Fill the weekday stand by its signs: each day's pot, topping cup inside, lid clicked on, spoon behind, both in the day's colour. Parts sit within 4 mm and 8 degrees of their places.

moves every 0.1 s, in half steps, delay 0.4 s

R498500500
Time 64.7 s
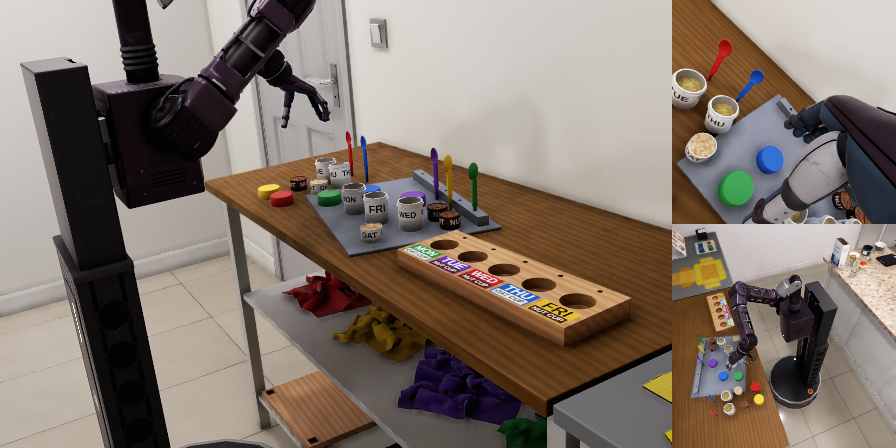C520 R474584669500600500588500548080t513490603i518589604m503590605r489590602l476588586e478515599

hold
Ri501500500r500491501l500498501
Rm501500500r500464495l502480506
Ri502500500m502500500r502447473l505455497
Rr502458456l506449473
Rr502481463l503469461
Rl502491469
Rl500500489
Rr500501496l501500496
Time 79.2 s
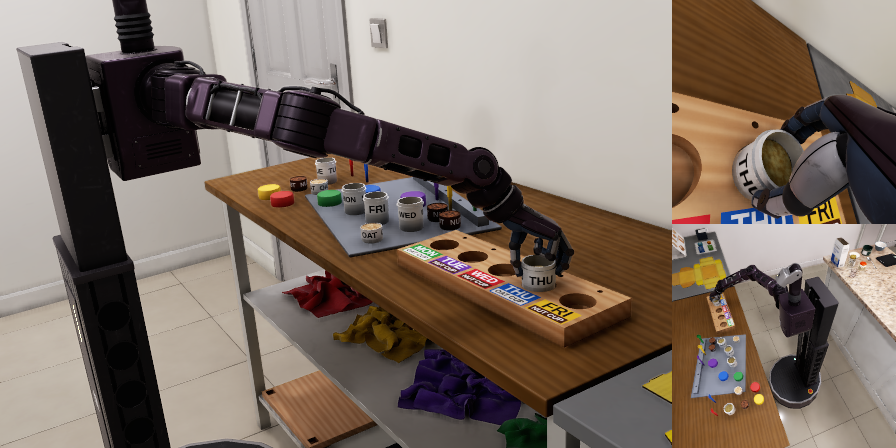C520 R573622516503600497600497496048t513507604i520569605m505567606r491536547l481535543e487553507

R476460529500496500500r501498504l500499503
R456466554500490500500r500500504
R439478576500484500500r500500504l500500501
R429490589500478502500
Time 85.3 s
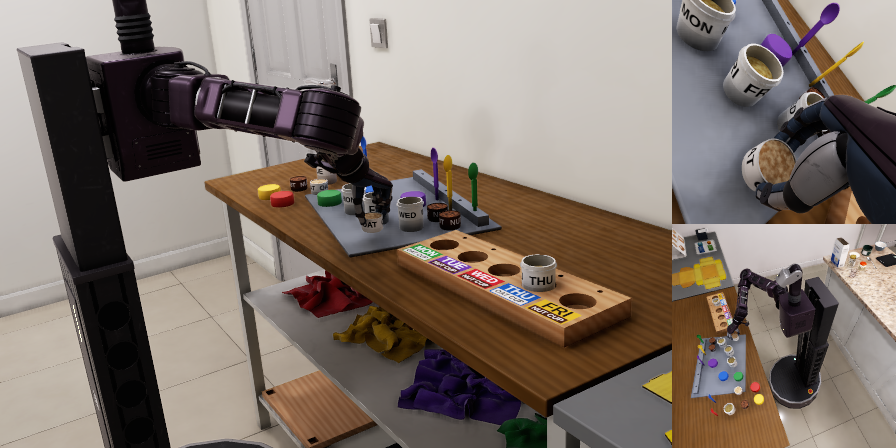C520 R510618595500600500571500570037t513514604i520565605m505564605r492534548l482534544e492552513

R569478413500528500500
R571484411500530498500
R569490411498532498500
R569494411498534500500
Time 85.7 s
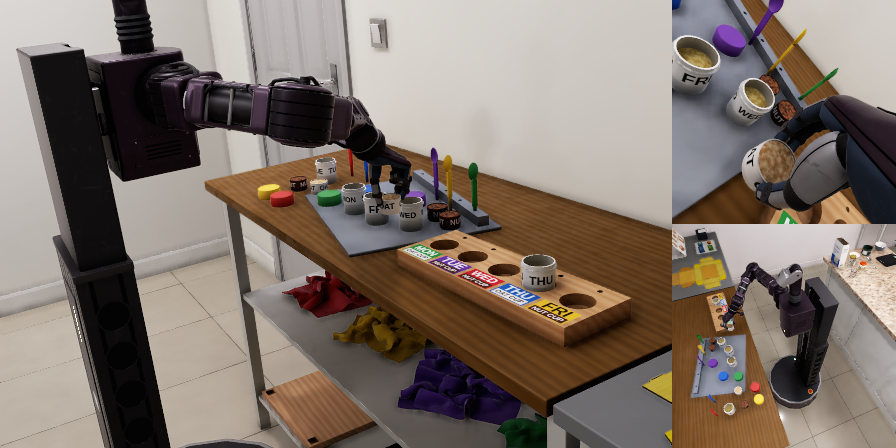C520 R521607581500600500579500561037t513514605i520565605m505564605r492535548l482534543e482549502

R571496411498536500500
R571498413500534500500
R571500411500534500500
R569500411500532500500
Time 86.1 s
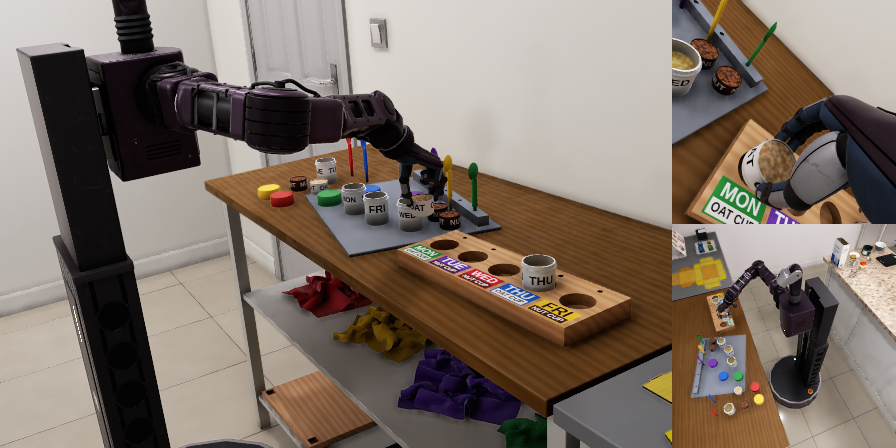C520 R536604563500600500590500543037t513514605i520565605m505564605r492535548l482534543e477549497

R569500413498530498500
R571502411498530498500
R571502411498528498500
R566504417498522500500
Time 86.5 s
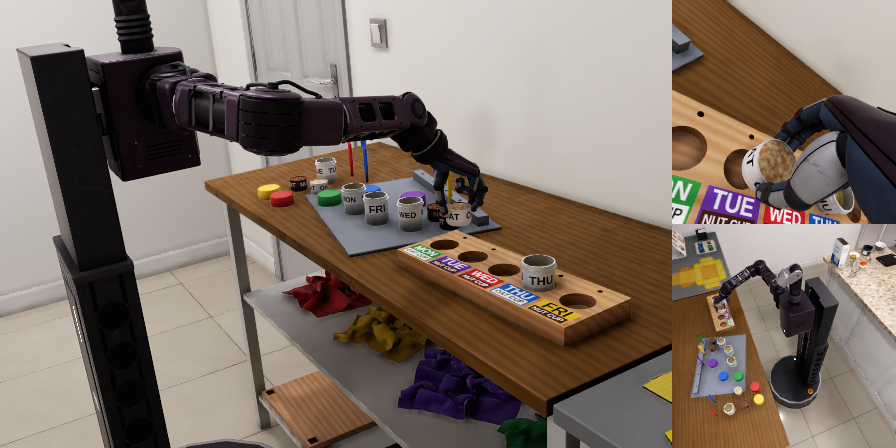C520 R552604543499600501598501518037t513514605i520565605m505564605r492535548l482534543e476549497

R559506426498516500500
R546512444498512498500
R529518466t499512498i500494500r500501499l500501499
R514518484
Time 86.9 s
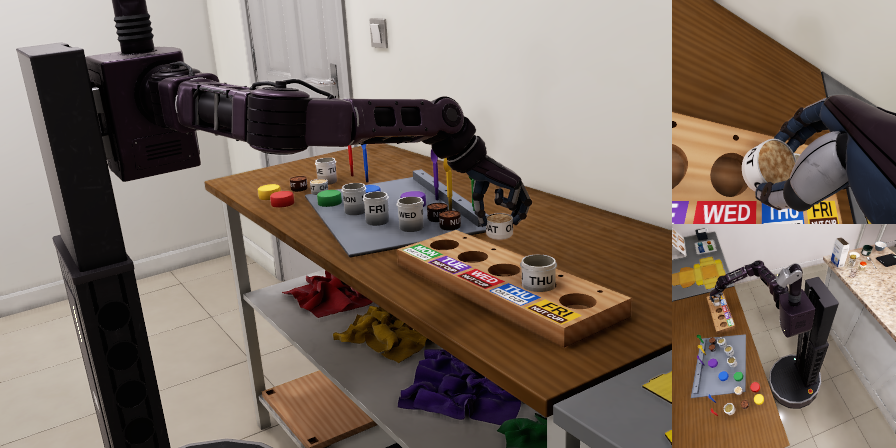C520 R564605527500600501600500502037t513514605i520565605m505564605r492535548l482534543e481549500

hold
hold
hold
hold
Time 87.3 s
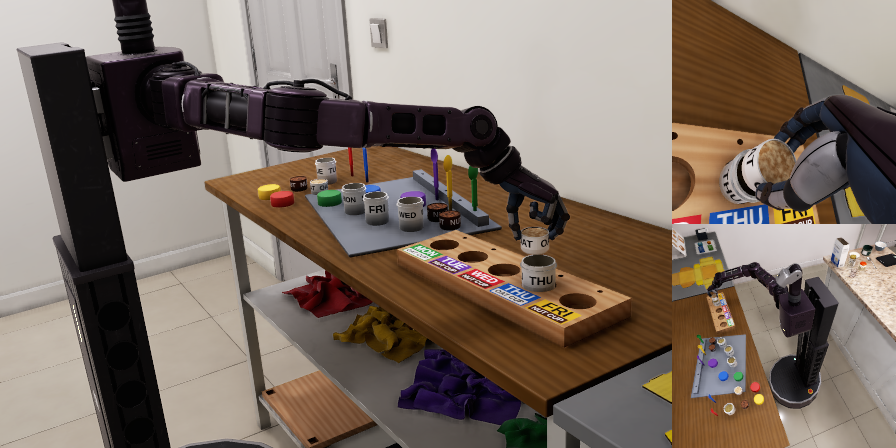C520 R573608517500600500600500495037t512514605i520565605m505564605r492535547l482535543e485550504

Rt502512498r499501500
hold
R495498503
hold
Re505490505
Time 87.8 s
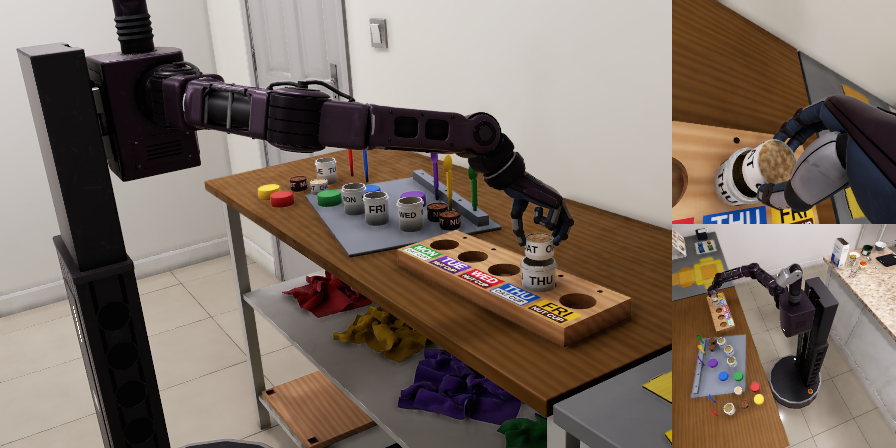C520 R573609516500600500600500495037t511514605i520564606m505564605r492535547l482535543e485550505

hold
hold
R500506502
R500514502
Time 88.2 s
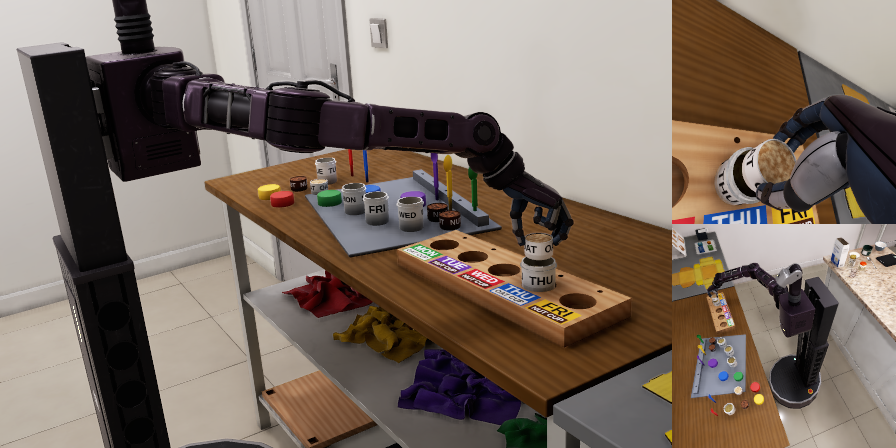C520 R573609516500600500600500495037t512514605i520565606m505564605r491536547l482535543e485550504

R500522502500500502500
R498524502
R498520502500500500500
R498516502
R498512502
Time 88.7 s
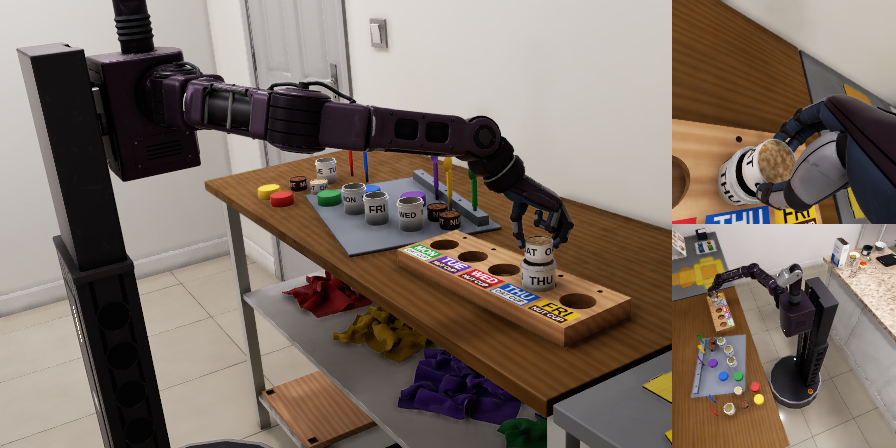C520 R573611516500600500600500495037t512514605i520565606m505564605r491536547l482535543e486551505

R498508502
hold
R498500502
hold
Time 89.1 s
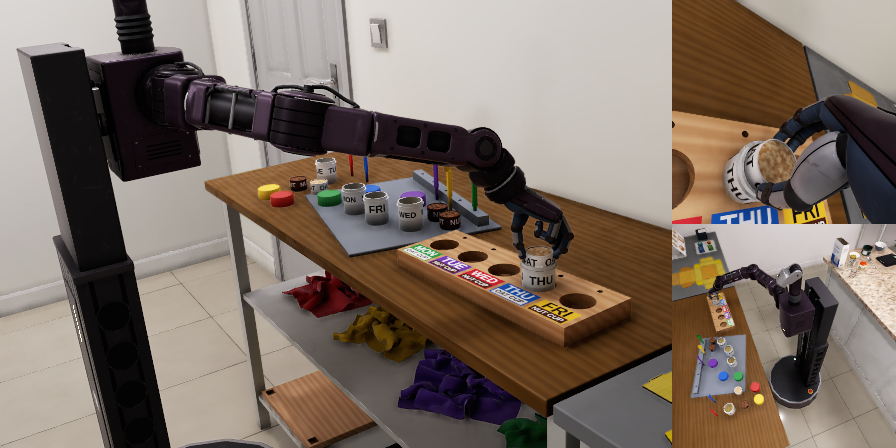C520 R573615516500600500600500495037t512514605i520565606m505564605r491536547l482535543e486552506

hold
R498500502t501506499i499497499m500497499
Rt500499500i500499500m500499500
Rt500498500i500502500m500502500
R497496504t500496500i500504500m500504500
R498486502t500491500i500511500m500511500r500500501l500500501
R497476506t500484500i500516500m500516500r500500503l500498504
R486468526t500487500r500499503l500499503
R475470551r500498505l501499505
